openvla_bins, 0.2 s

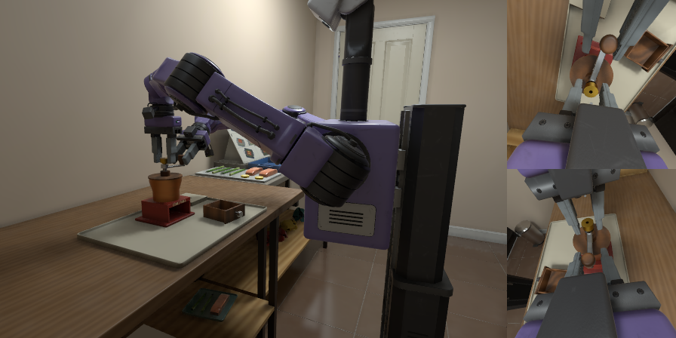R -230 -32 972, -31 67 -67, -93 -8 36, 35. L -259 -30 901, -1 98 18, 95 7 -32, 35. Base. Camera 324, 1 -98 -18

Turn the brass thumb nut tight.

128 128 128 128 128 128 95 128 127 127 129 41 112 95 128 128 128
